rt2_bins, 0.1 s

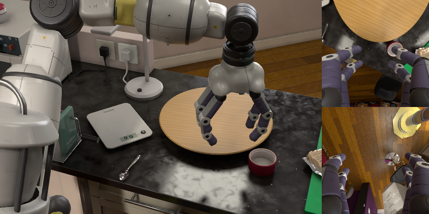R 337 -647 305, 0 0 -100, 0 100 0, 202, tips 29 -117 235, 29 116 235, -29 116 235, -29 -116 235. L 628 563 157, -3 0 -100, 100 -1 -3, 103, tips 29 68 235, 29 -61 234, -29 -61 234, -29 61 234. Camera 275 -476 1011, 12 81 -58, 99 -16 -3

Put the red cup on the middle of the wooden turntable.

0 128 128 128 128 128 128 0 128 128 128 128 128 128 128 128 128 128 128 128 145 126 120 127 129 140 110 128 128 128 128 128 128 128 128 128 128 128 128
